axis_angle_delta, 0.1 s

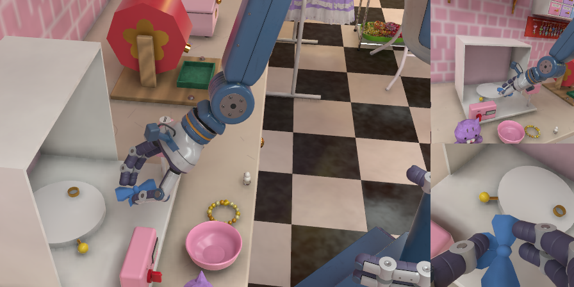R 677 -241 961, 66 -28 -69, -17 -96 22, 23, tips 0 -20 145, 12 17 145, -12 23 147. L 583 176 1183, 30 -95 -6, -95 -31 8, 126, tips 0 75 145, 12 -74 147, -12 -74 147. Camera 962 348 1592, -48 -61 -64, -79 61 1

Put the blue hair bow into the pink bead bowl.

right position: -2.9 2.7 0.2; rotation: 0.02 0.07 1.00 9.5; gripper: 0.7; thumb: 0.0 0.7 -0.3; index: 0.0 -0.2 -0.1; middle: 0.0 -1.0 -0.3
left position: 0.0 0.0 0.0
